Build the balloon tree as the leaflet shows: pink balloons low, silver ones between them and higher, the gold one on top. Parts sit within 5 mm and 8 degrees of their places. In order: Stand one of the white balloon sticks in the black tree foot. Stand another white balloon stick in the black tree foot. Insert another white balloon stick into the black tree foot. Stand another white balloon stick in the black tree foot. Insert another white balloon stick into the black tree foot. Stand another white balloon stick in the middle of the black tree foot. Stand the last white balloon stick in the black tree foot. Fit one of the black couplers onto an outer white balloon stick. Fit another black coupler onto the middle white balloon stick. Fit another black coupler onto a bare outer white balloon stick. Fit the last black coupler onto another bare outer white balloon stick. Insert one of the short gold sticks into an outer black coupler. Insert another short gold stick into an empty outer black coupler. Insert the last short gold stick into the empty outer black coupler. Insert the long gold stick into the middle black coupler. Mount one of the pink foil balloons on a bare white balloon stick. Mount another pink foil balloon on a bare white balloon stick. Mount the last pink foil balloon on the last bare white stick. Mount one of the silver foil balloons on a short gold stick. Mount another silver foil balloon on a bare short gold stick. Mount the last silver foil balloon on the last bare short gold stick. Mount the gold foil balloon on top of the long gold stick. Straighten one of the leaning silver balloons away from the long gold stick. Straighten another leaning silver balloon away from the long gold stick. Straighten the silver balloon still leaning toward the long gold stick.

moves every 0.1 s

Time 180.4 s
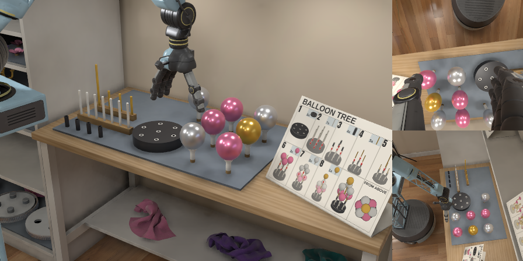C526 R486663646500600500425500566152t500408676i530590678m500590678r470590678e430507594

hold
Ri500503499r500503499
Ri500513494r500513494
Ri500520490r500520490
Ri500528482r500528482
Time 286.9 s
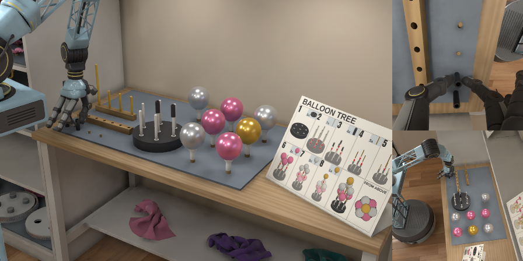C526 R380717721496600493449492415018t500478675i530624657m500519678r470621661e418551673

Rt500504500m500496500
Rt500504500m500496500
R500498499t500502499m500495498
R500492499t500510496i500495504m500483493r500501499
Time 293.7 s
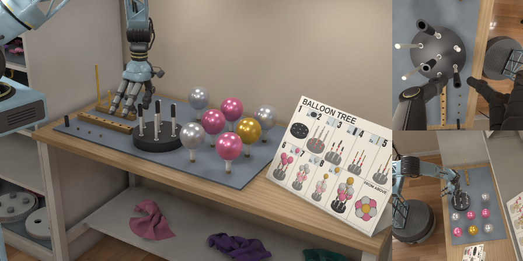C526 R447688690497600493449492415042t500466676i530624657m500531678r470619662e447531620

R499485501r500505496
R495480503500501500500r500505496
R488480506r500504496
R474486513500502500500
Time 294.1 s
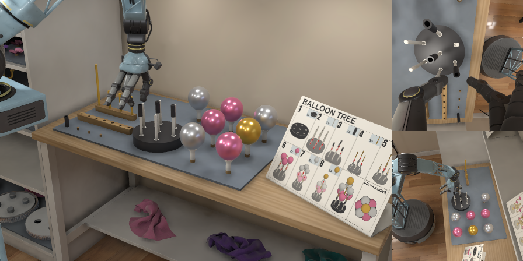C526 R444680691497600493448493415042t500466676i530625657m500531678r470623658e444526618

R462494520500503500500
R455502524500503501500r500501499
R453506525500503501500
R453509523500503500500
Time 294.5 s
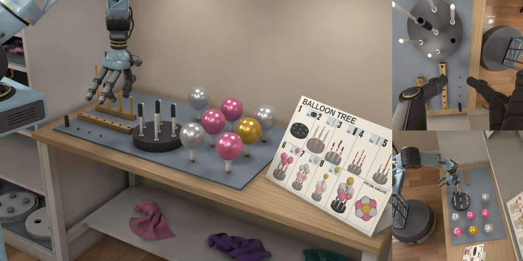C526 R425681701496600493444492418042t500466676i530625657m500531678r470625657e438525628

R453511524500502500500e486507532
R453513525500502501500
R454514524500503501500
R454514523
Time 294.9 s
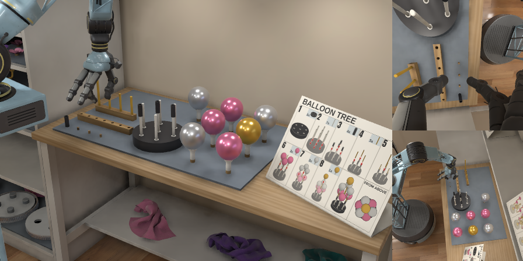C526 R406687710496600493440492420042t500466676i530625657m500531678r470625657e431529642

R453515523501502500500
R455517523501502500500
R456518523500503501500
R456519523500503501500
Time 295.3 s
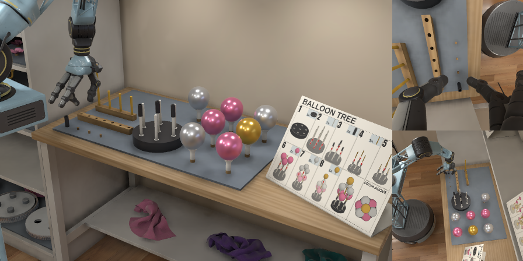C526 R386694719495600493438491422042t500466676i530625657m500531678r470625657e422534656

R457520522
R461520520501502500500
R466520517501502500500
R475519513501502500500
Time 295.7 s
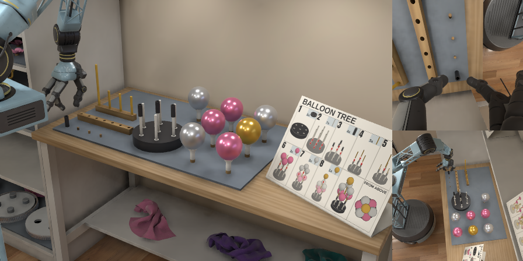C526 R371702727495600493435492424042t500466676i530625657m500531678r470625657e412541669

R483518509500502500500
R491514504
R497510501
R501505500
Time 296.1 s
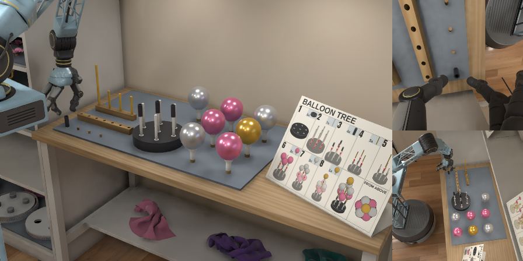C526 R367708729495600493434492425042t500466676i530625657m500531678r470625657e409546675

hold
R500500500
hold
hold
R500507499t500503500m500497500
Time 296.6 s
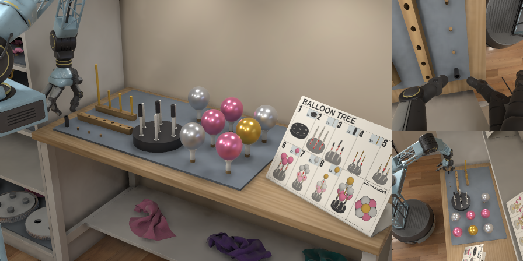C526 R368708729495600494434492425042t500466676i530625657m500531678r470625657e409546675

R499514499t500505500m500495500
R499519500
R500518501501500500500t500505500m500495500
R501514500t500505500m500495500
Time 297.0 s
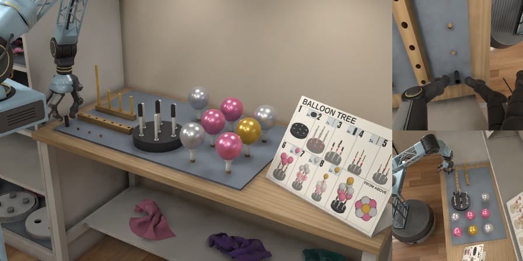C526 R367716729495600494434492425031t500471676i530625657m500526678r470625657e408551678

R501508499t500505500m500495500
R500503500t500505500m500495500
Rt500505500m500495500
Rt500505500m500495500
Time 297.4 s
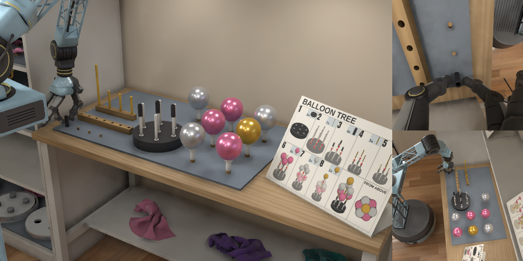C526 R367717729495600494434492425020t500477676i530625657m500520678r470625657e408552679

Rt500505500m500495500
Rt500505500m500495500
Rt500505500m500495500
Rt500503499i500499501m500494498r500499501
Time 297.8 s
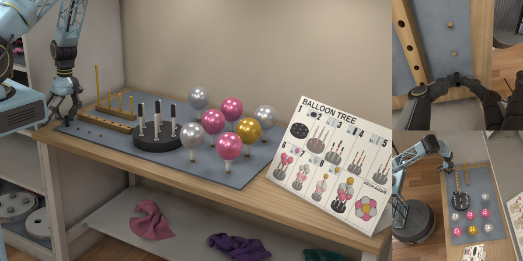C526 R367717729495600494434492425013t500481676i530625657m500517679r470625657e408552679

Rt500511496i500494505m500482492r500494505
R500499499t500518492i500493506m500471485r500493506
R500492500t500520490i500493506m500469483r500492506
R501484500t500521490i500492506m500469484r500492506
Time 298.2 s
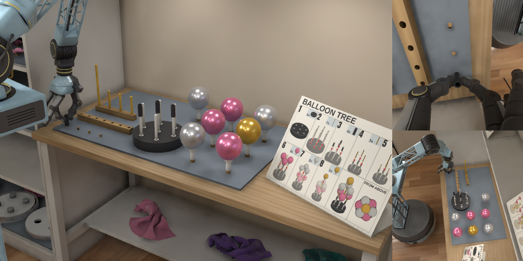C526 R367715729495600494434492425009t500482675i530618663m500515677r470617663e408551678

R506478499500501500500i500492506r500492506
R514476497500503500500i500492506r500492505
R528474496500504500500i500492505r500492505
R539473494500505500500i500492505r500492505
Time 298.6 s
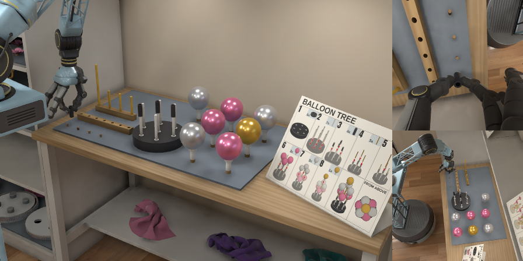C526 R375705728495600495431493428009t500482675i530608670m500515677r470608669e412544672

R547473492500505501500i500493504r500492505
R549474492499505501500i500493504r500492505
R550476492499505500500i500494503r500491504
R549477492500504500500
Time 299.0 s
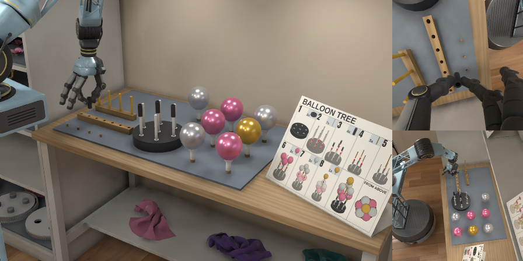C526 R393695725494600495427492432009t500482675i530601674m500515677r470599674e423538659

R550478492500504500500i500496502r500495502
R551478492500505500500i500496502
R551479492500505500500
R551479492500505499500
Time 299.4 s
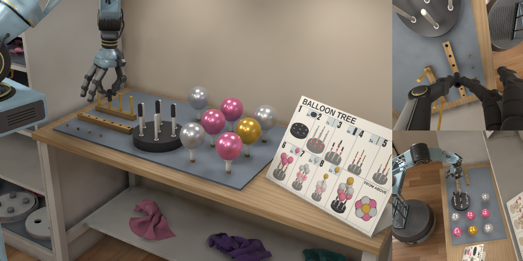C526 R416685722493600496422492438009t500482675i530596676m500515677r470595676e432534646

R551480492499505499500
R551481492499504500500
R551481492500504500500
R551481491500505500500
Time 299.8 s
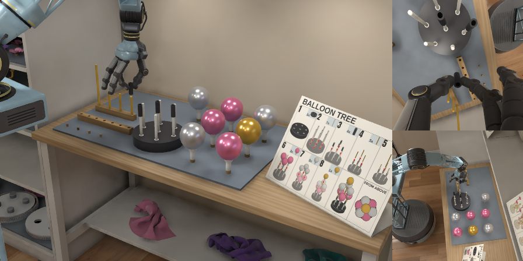C526 R438677719493600496418492443009t500482675i530596676m500515677r470595676e439532636

R550482491500505500500
R548484493500505500500
R542487493500504499500
R534490494500504499500
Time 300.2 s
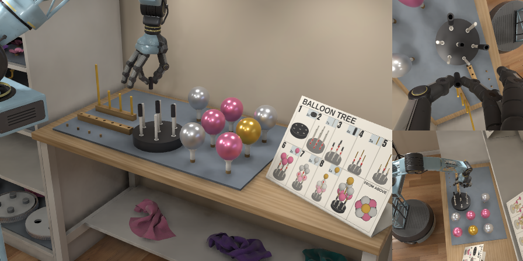C526 R457671717493600496415492448009t500482675i530596676m500515677r470595676e444532629

R525495496500504499500
R519499497500503500500
R510504498500502500500
R504507500
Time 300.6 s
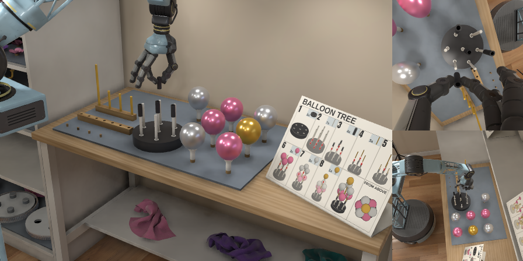C526 R463671716493600497413492452009t500482675i530596676m500515677r470595676e447534627

hold
R500502500
hold
hold
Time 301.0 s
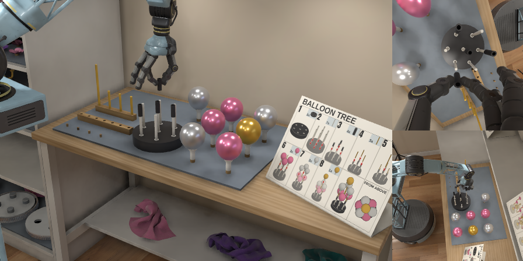C526 R463672716493600497413492452009t500482675i530596676m500515677r470595676e447534627

hold
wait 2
R499508501
R499516501500500499500
R499522501
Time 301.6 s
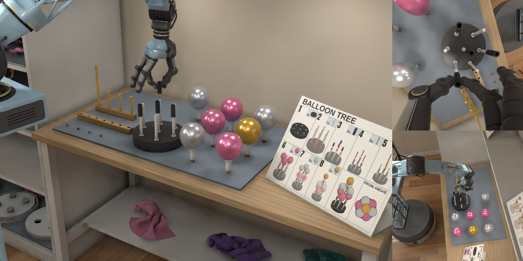C526 R463676716494600497413493452009t500482675i530596676m500515677r470595676e447536629

R499521501
R499517499
R500511500
R500508500
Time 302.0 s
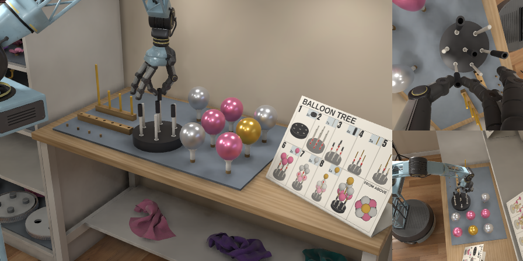C526 R463683716494600497412493452009t500482675i530596676m500515677r470595676e449539631

R500507500
hold
hold
hold
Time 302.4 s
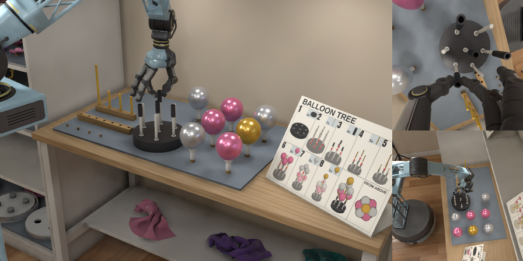C526 R463684716494600497412493452009t500482675i530596676m500515677r470595676e449541632

hold
R500506500
R500510500
R500511500
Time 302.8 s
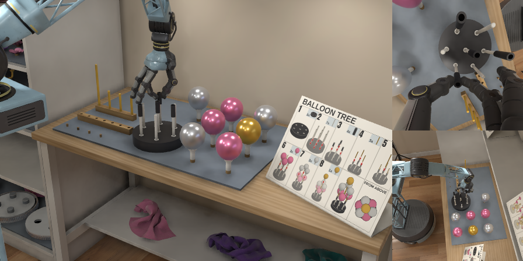C526 R463687716494600497413493452009t500482675i530596676m500515677r470595676e449542632

R500507500
R500504500
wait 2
R500501499
Rt500515493i500499500m500476489
Rt500505498m500491497
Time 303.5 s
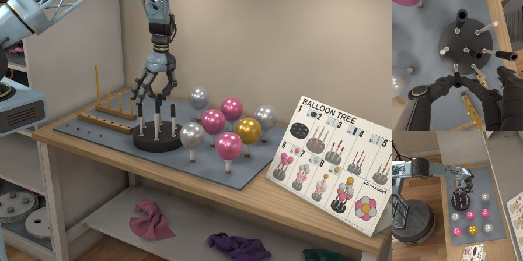C526 R463688716494600497413493452009t500482675i530596676m500515677r470595676e450543633

Rt500499500i500501500m500500501
Ri500501500m500501500
Rt500499500
Rm500500499
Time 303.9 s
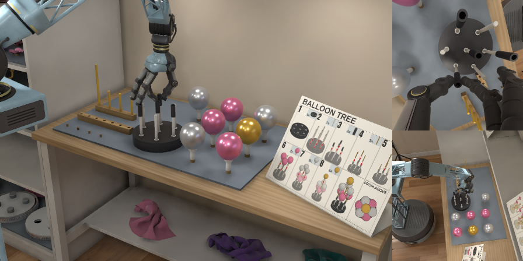C526 R463688716494600497413493452013t500481675i530596676m500517678r470595676e450543633

Rt500497500m500502499
Rt500492500i500509495m500507500r500510495
Rt500487500i500516491m500513500r500517491
Rt500491500i500521487m500510500r500517491
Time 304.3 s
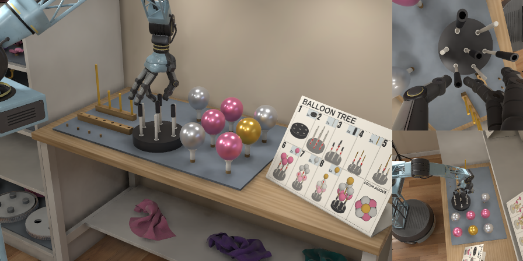C526 R463688716494600497412493452030t500472675i530607670m500525678r470606671e450543633

Ri500519487m500506500r500516489
Rr500514489
Ri500508493r500511491
Rr500508494
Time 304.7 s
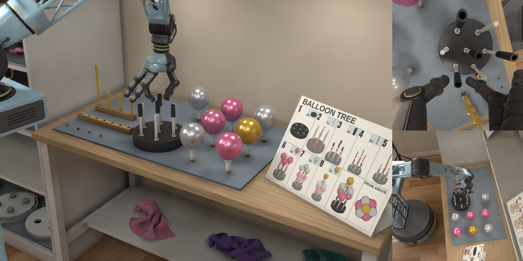C526 R463688716494600497412493452036t500469675i530622660m500529677r470620660e450543633

R500499500
R500492500
R499485501i500501499
R496477504
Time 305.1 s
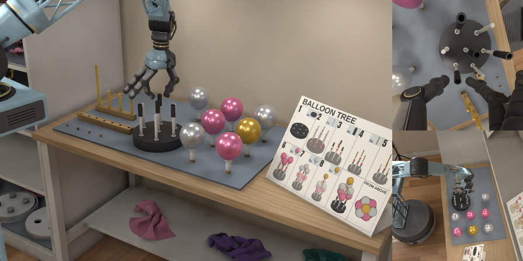C526 R463684716494600497412493452036t500469675i530624657m500529677r470625657e449541632

R491474509
R480479520499500501500
R471489530
R465500536499500501500
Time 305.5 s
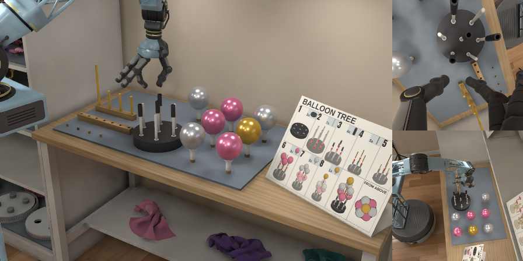C526 R453677725493600496413492452036t500469675i530625657m500529677r470625657e445538635

R463507537
R464512536500500501500e492518530
R465516535
R470519531500500501500
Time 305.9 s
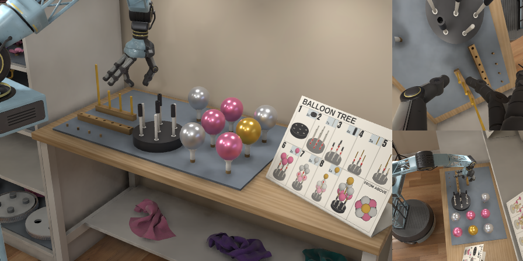C526 R440682738492600495413491452036t500469675i530625657m500529677r470625657e440544648

R473520527500500501500
R481521519
R489519512
R495516505
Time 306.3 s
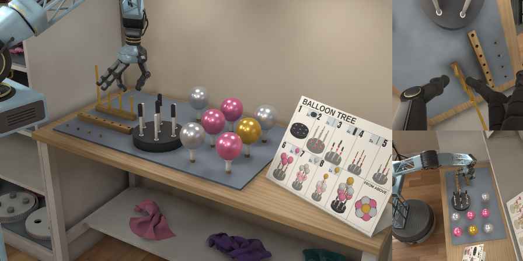C526 R432690746491599494413489453036t500469675i530625657m500529677r470625657e437552657

R498510502
R500505500
hold
R500500499
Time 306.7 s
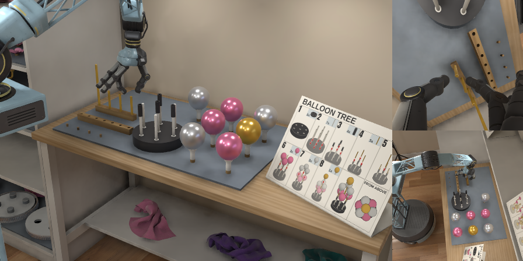C526 R431693747491599495413490452036t500469675i530625657m500529677r470625657e437554658

hold
hold
hold
R500507500t500502501m500498501
R500514500500499501500t500504501m500496501
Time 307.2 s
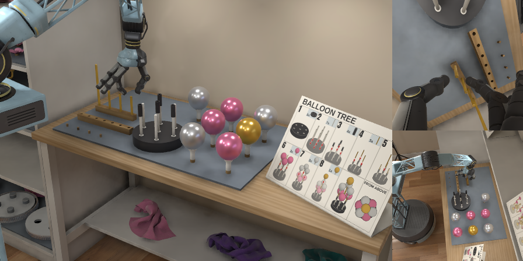C526 R431695747491599495413490452035t500470676i530625657m500528678r470625657e437554659

R500519500
R501517500t500505500m500495500
R499513499t500506500m500494500
R500509499t500506500m500494500
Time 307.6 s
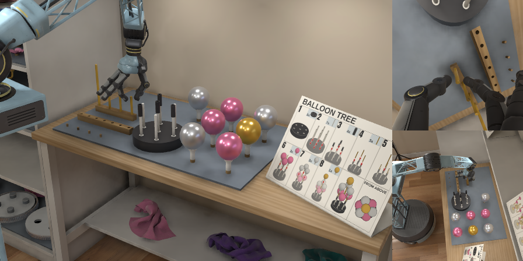C526 R431701747490599495413489452023t500475676i530625657m500522678r470625657e439559660

Rt500506500m500494500
R500501500t500506500m500494500
Rt500506500m500494500
Rt500506500m500494500
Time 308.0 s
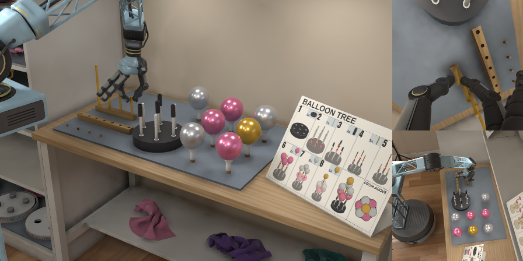C526 R431702747490599495413489452010t500482676i530625657m500515678r470625657e439560661

Rt500506500m500494500
Rt500503500m500497500
Rt500507496i500497502m500487494r500498501
Rt500515492i500493506m500475487r500495504
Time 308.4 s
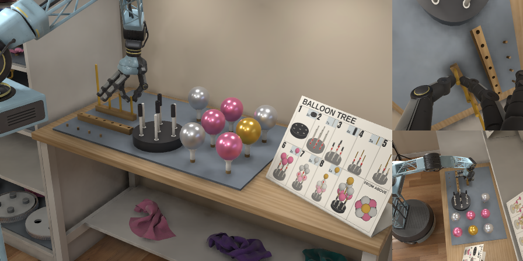C526 R431702747490599495413489452005t500484676i530623658m500513678r470623659e439560661

R500499500t500521489i500493506m500467481r500492506
R500492500i500492506r500492506
R500484500i500492506r500492506
R500476499i500492506r500492505
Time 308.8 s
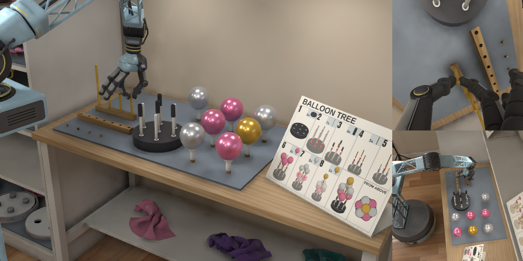C526 R431698747490599495413489452003t500485675i530614666m500512678r470614665e438558660

R502471498i500492505r500492505
R507465493i500492505r500492505
R514461487i500492505r500492505
R520459480i500492505r500492505
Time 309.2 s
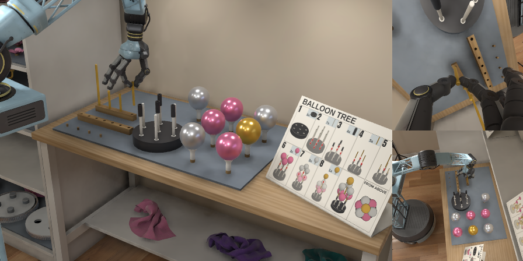C526 R435683743491599495413489452003t500485675i530604672m500512678r470605671e438548654

R524459476i500492504r500492504
R526459474i500494503r500492504
R527460472
R528461472i500496502r500496502
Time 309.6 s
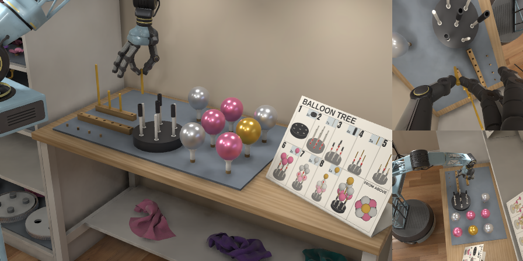C526 R446666733491599495413490452003t500486675i530598675m500512678r470596675e440537640

R528462471
R527465472
R526468474
R523473477
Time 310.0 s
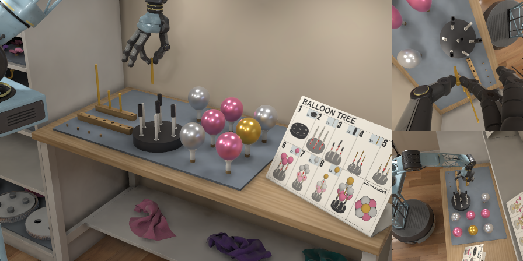C526 R456653723490599496413489452003t500486675i530595676m500512678r470595676e441528627

R520479481
R515487485
R510494489
R505502495
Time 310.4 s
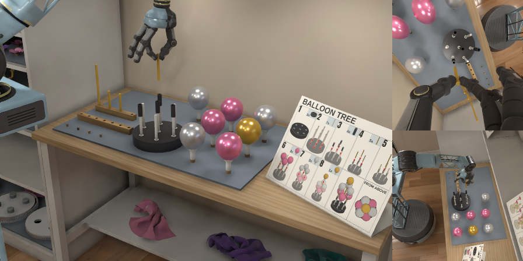C526 R463647716490599495413489452003t500486675i530595677m500512678r470595676e441525621

R502506499
R500506500
R500502500
hold
